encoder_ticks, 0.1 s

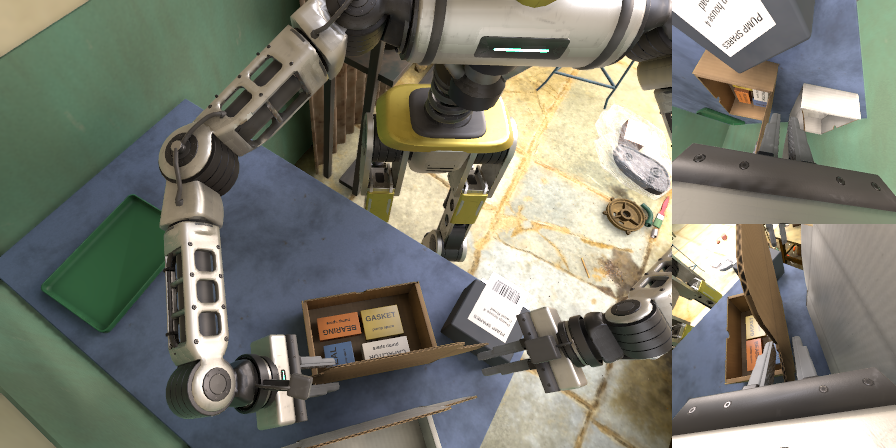R joints 61 48 -63 63 117 -86 -94, 497 -250 163, -13 70 -70, 98 18 0, 24. L joints 52 33 -65 94 83 -54 146, 476 9 146, 13 -69 -71, 98 19 0, 12. Torso joints 466. Base. Camera 553 -257 802, -44 3 -90, 0 100 3
2739,2594,1326,2760,3375,1071,984,24,2642,2428,1305,3112,2987,1435,3710,12,466,0,0,2048

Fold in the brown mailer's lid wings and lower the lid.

2755,2599,1298,2760,3393,1079,978,24,2643,2428,1305,3114,2986,1435,3711,12,465,0,0,2048
